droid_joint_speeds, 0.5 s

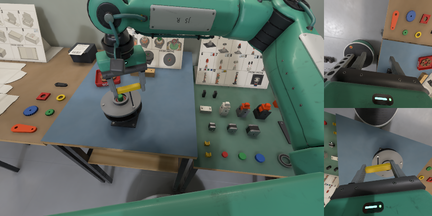R joints 103 14 -83 105 -76 97 -100, 457 45 190, 1 0 -100, -22 97 0, 71. L joints 108 79 -77 123 111 -113 -57, 401 398 235, 0 0 -100, 96 -27 0, 70. Torso joints 499. Base. Camera 131 -8 485, 63 -9 -77, -14 -99 0

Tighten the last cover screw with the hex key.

[-0.15, -0.03, 0.13, 0.00, -0.10, 0.13, -1.77, 0.44, 0.00, 0.00, 0.00, 0.00, 0.00, 0.00, 0.00, 0.36, 0.001, 0.000, 0.000, 0.000]
